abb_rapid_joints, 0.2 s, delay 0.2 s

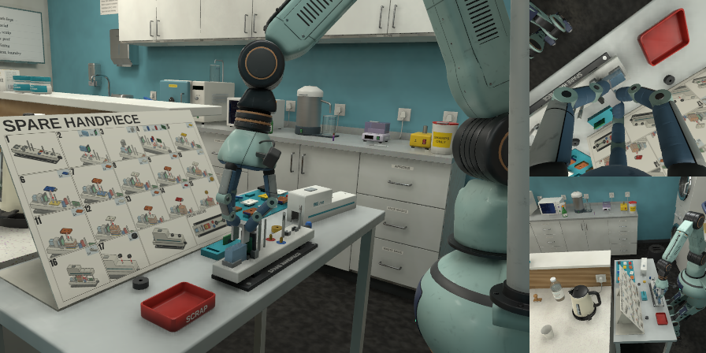R joints -36 11 121 5 35 4, 317 275 105, 3 17 -98, 88 46 10, 16, tips 0 -21 147, 5 3 140, -18 12 147. Torso joints 278. Base. Camera -75 800 327, 53 -82 -22, -83 -55 4
MoveAbsJ [-36.1,11.2,120.8,4.6,34.8,4.1], vmax, fine, tool0;
g_MoveTo 16.3;
Set_thumb [0.0,-20.6,146.6];
Set_index [5.5,2.8,139.8];
Set_middle [-18.3,11.7,146.7];
Set_torso [278.3];
Set_base [0.0,0.0,0.0];

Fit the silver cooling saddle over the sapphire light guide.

MoveAbsJ [-39.2,9.0,126.5,-4.8,25.8,13.1], vmax, fine, tool0;
g_MoveTo 1.4;
Set_thumb [1.0,-7.7,140.7];
Set_index [5.8,2.4,140.1];
Set_middle [-8.2,-4.7,138.4];
